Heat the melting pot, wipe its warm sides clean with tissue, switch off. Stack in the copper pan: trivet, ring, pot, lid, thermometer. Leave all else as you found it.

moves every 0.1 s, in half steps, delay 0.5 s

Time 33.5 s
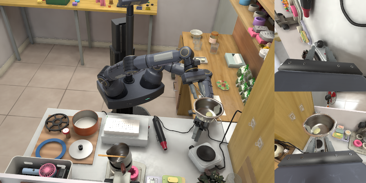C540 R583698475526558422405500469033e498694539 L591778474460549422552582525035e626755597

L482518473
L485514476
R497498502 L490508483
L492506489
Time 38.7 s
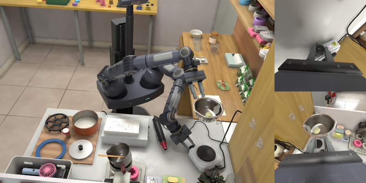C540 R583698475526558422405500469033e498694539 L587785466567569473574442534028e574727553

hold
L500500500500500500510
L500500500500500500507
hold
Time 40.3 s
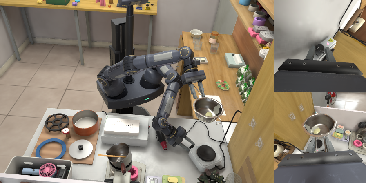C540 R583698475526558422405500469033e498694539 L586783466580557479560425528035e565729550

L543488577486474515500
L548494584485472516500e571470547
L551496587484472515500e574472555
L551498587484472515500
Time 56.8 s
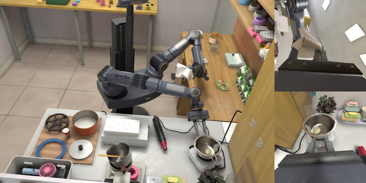C540 R597762470515557419402500482033e512719531 L585716565446441440546420537002e613719672

L500486493508488527500
L500490493507490522500
L499494496504494515500
L498496501501498504500
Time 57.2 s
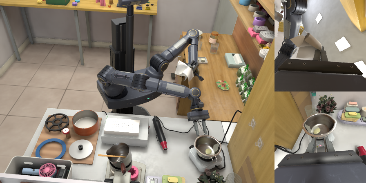C540 R597762470515557419402500482033e512719531 L586713563466436431559429537002e612719675

hold
hold
hold
L497498500500498503500
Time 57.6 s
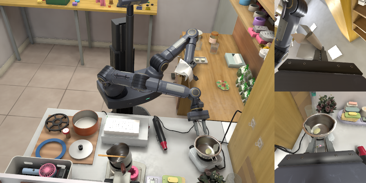C540 R597762470515557419402500482033e512719531 L586711561485436425569439539002e611718676

L499496498502496506500
hold
hold
hold
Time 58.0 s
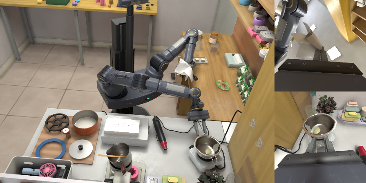C540 R597762470515557419402500482033e512719531 L586710561486435425569439539002e611718676

hold
Le498486494
Le490462483
Le485448476
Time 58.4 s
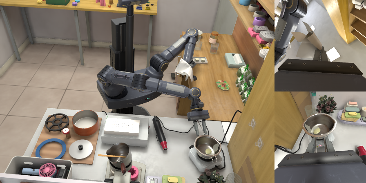C540 R597762470515557419402500482033e512719531 L586710561489436424570441540002e611718675

L496498501e482446473
Le488462477
hold
hold
hold
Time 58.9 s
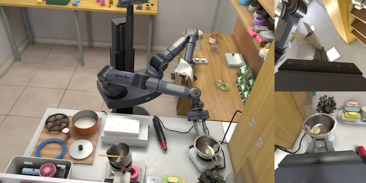C540 R597762470515557419402500482033e512719531 L586710561489436424570441540002e610714674

hold
Re497516490
Re496528481
Re496530481
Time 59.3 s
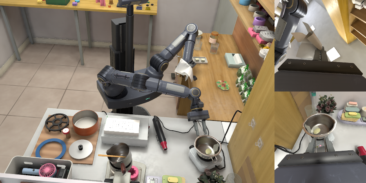C540 R597762470515557419402500482033e512719531 L586710561489436424570441540002e607706670

Re498528484
hold
Re501514494
hold
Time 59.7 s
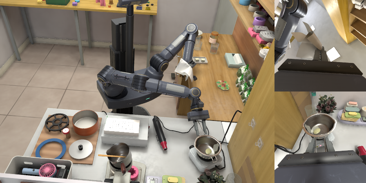C540 R598762470515557419402500482033e512720530 L586710561489436424570441540002e607706670

hold
hold
hold
hold
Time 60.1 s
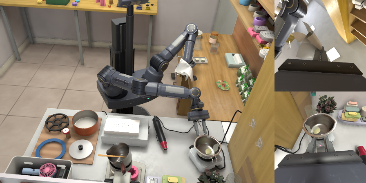C540 R597762470515557420402500482033e511725527 L586710561489436424570441540002e607706670

hold
hold
hold
hold
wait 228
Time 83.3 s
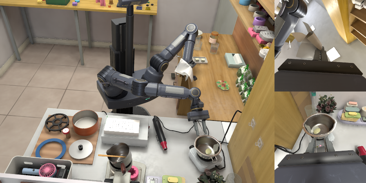C540 R597762470515557419402500482033e511726526 L586710561489436424570441540002e607706670

hold
hold
hold
hold
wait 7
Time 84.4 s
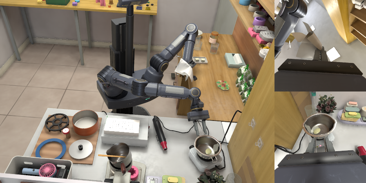C540 R597762470515557419402500482033e511726526 L586710561489436424570441540002e607706670

hold
hold
hold
hold
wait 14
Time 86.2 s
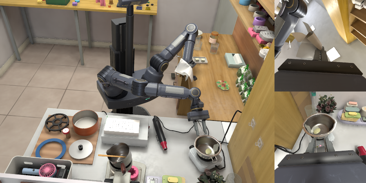C540 R597762470515557419402500482033e511726526 L586710561489436424570441540002e607706670

hold
hold
hold
hold
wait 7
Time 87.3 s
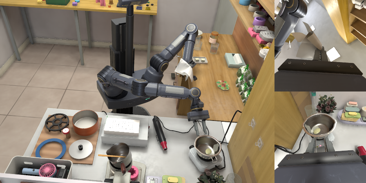C540 R597762470515557419402500482033e511726526 L586710561489436424570441540002e607706670

hold
hold
hold
hold
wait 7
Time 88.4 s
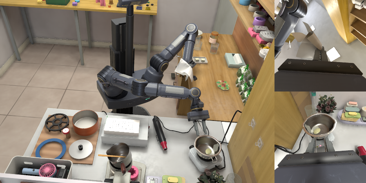C540 R597762470515557419402500482033e511726526 L586710561489436424570441540002e607706670

hold
hold
hold
hold
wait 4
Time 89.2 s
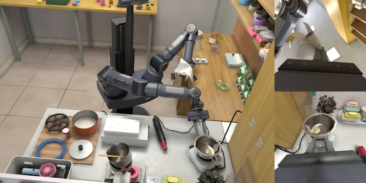C540 R597762470515557419402500482033e511726526 L586710561489436424570441540002e607706670

hold
hold
hold
hold
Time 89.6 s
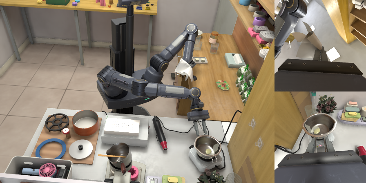C540 R597762470515557419402500482033e511726526 L586710561489436424570441540002e607706670

hold
hold
hold
hold
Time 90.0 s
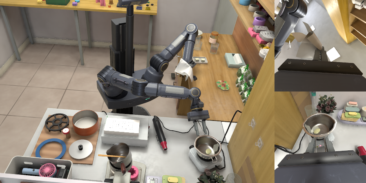C540 R597762470515557419402500482033e511726526 L586710561489436424570441540002e607706670

hold
hold
hold
hold
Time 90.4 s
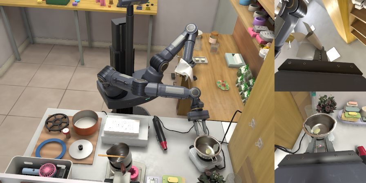C540 R597762470515557419402500482033e511726526 L586710561489436424570441540002e607706670

hold
hold
hold
hold
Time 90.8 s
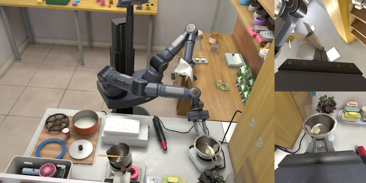C540 R597762470515557419402500482033e511726526 L586710561489436424570441540002e607706670

hold
hold
hold
hold
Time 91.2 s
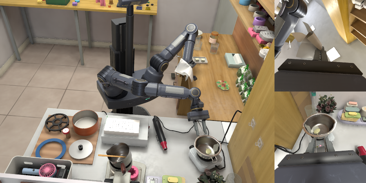C540 R597762470515557419402500482033e511726526 L586710561489436424570441540002e607706670

hold
hold
hold
hold
